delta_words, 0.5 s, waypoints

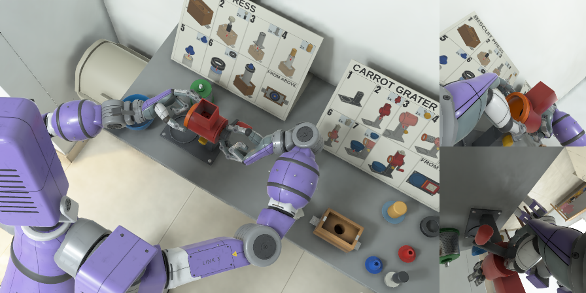R 6 1206 471, -85 0 52, -39 67 -64, 22, tips 16 27 124, 24 64 125, 7 65 125, -10 43 56. L -93 1206 531, 85 0 -53, -52 15 -84, 69, tips 16 -5 124, 25 -89 126, 6 -90 126, -10 -43 56. Base. Camera 1369, -1 94 34, 100 1 0

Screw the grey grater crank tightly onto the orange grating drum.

R right 1 tipaway 19 tipright 12 close 14t501522493i497490497m499489496r500499500 L down 2 away 2 tipnear 21 tipleft 13 open 14t499508500i499492500m500494500r500502505
